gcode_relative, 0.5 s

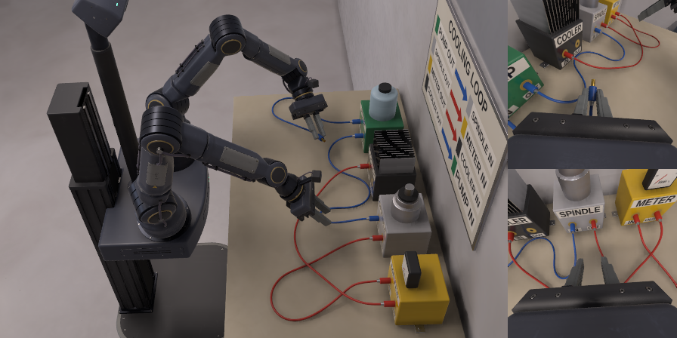R 532 -244 136, 64 -4 -77, -6 -100 0, 32. L 543 124 97, 32 -76 -57, -90 -43 7, 15. Base. Camera 413 -1264 1386, -4 69 -72, 100 0 -6

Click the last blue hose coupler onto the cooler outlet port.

T1 G91 G1 X0.0 Y-0.3 Z-0.1
T2 G91 G1 X31.2 Y-54.8 Z-2.1 A0.6 B2.5 C19.6 S0.2
